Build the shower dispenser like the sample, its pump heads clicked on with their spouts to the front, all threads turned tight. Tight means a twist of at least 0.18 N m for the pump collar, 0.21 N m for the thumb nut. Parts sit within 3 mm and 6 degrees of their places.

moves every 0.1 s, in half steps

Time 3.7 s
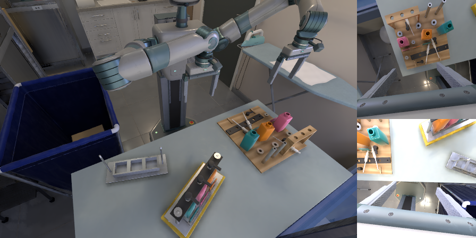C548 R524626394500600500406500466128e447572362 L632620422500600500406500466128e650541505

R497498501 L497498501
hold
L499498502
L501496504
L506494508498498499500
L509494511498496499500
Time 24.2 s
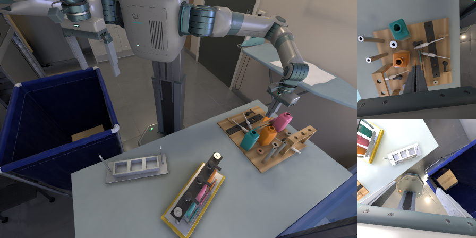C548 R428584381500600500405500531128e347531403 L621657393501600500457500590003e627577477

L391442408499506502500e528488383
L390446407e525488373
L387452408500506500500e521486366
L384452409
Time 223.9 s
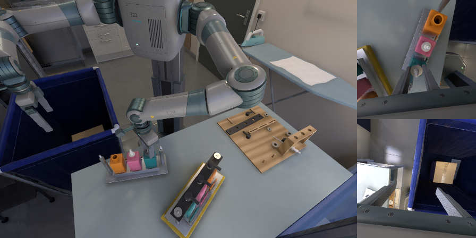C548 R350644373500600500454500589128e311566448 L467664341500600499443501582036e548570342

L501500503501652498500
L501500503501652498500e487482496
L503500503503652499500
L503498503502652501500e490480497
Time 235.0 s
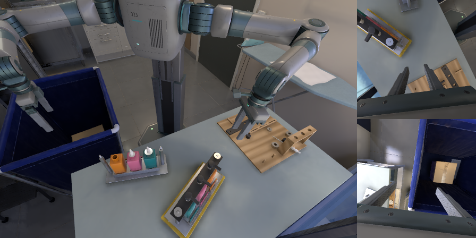C548 R350644373500600500454500589128e311566447 L567641352488599497485501599048e629562416

L643536539499430504500
L642538540499430504500
L642538540499428504500
L641538544497430503500e501532618
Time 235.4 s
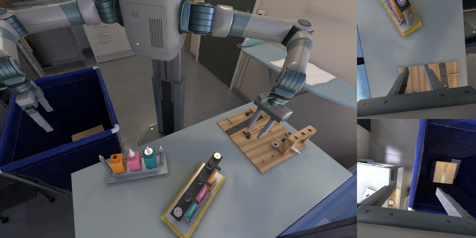C548 R350644373500600500454500589128e311566447 L587647357487599493453500588048e632569439

L643538547497430501500e497530613
L642538549497430501500e492532607
L643536551496430501500e488528601
L643536553495430503500e485528592
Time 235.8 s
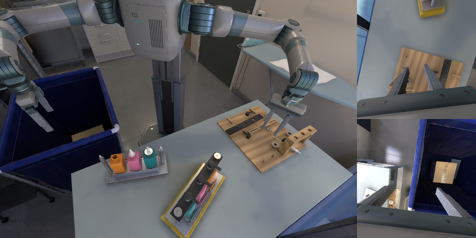C548 R350644373500600500454500589128e311566447 L609653364489599487423500564048e632574456

L643536553496430501500e483526583
L638540554496430501500e483528566
L623556549496438501500e484530549
L600572541497450501500e486530535
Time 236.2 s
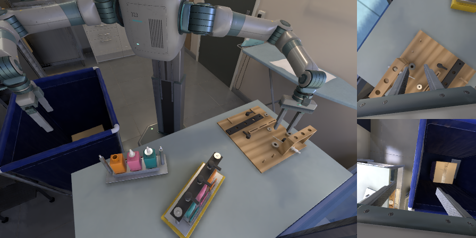C548 R350644373500600500454500589128e311566447 L633661373494598481404500528048e629579468

L567580528498468499500e490532511
L534576518
L512552508
L503528505
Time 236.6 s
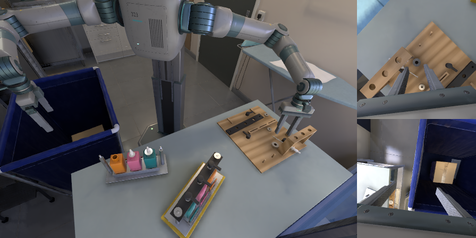C548 R350644372500600500454500589128e311566447 L640672375496598480402500518048e628583470

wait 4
L499498502
L497498501
hold
hold
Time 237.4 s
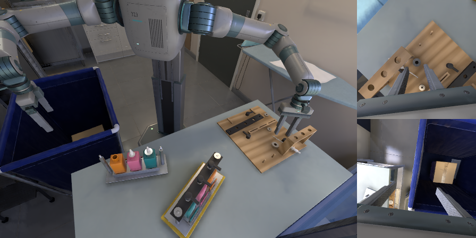C548 R350644373500600500454500589128e311566447 L640673375497598480402500518048e628584470

hold
hold
Re499510502 L498518499e500516500
L497538497500498500500e499526489
L496558492
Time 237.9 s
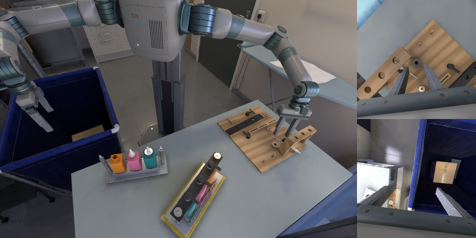C548 R350644373500600500454500589128e311567447 L639677375497598480401500517048e628585469

L497568489
L498576487
L496578486498500499500e496534467
L496570486e495536471
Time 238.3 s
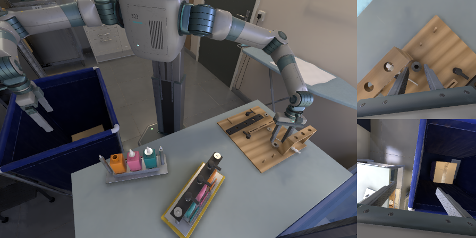C548 R350644372500600500454500589128e311567447 L639689373497598480401500517048e627590464

L497560491
L498538493
hold
hold
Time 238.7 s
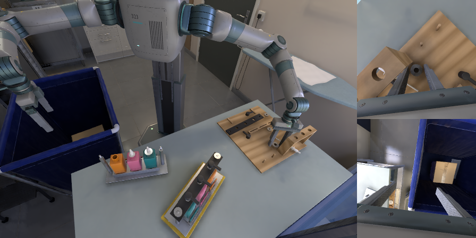C548 R350644372500600500454500589128e311567447 L639695371497598479401500517048e627594461

L499500502500500500483
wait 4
L499498502500500500494
hold
hold
L500474506
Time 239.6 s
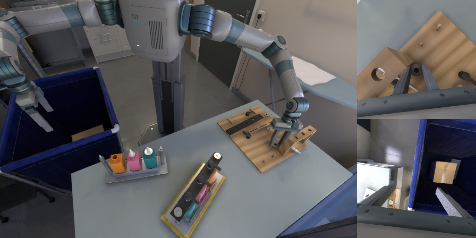C548 R350644373500600500454500589128e311567447 L639695371497598479401500517035e627594461

L500448513
L501420517e504466533
L501404521e504462539
L503392522e503458543
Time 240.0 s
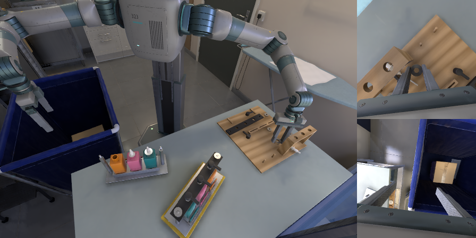C548 R350644372500600500454500589128e311567447 L639688373497598479401500517035e627589465

L499386521e503460537
L491378510500498500500e503458528
L475376494500496500500e506460515
L442392471500490500500e510466489
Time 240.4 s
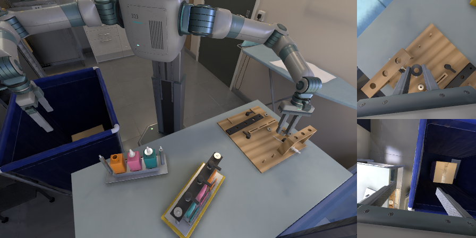C548 R350644373500600500454500589128e311567447 L638667375497598479401501516035e628583471

L413416450499484502500e513476466
L390438437500480500500e515486442
L380450431499478502500e515488427
L376456430500476500500e516488413
